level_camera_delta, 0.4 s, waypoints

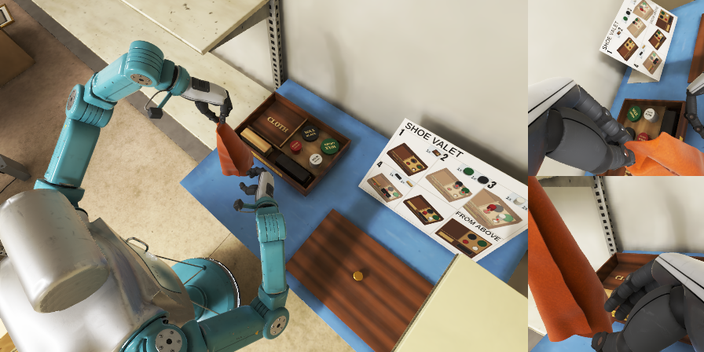R -141 778 339, -68 59 44, 55 1 84, 26, tips 15 26 125, 21 67 126, 4 68 125. L -181 584 432, 0 100 0, -99 0 -14, 0, tips 14 -36 126, 21 -51 126, 4 -50 127. Base. Camera 987, -10 91 41, 99 11 0

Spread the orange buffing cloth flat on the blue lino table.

R487496511504497506501t500500500i500500500m500499500 L500500500500510500500t503481494i499512495m501508496 B500500500
